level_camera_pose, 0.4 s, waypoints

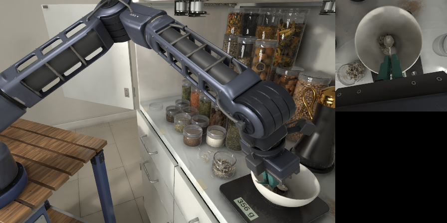R 244 366 352, 36 92 16, 40 0 -92, 6. Camera 453, 0 46 89, 100 0 0
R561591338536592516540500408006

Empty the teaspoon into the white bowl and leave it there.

R561592338537592516540500408022
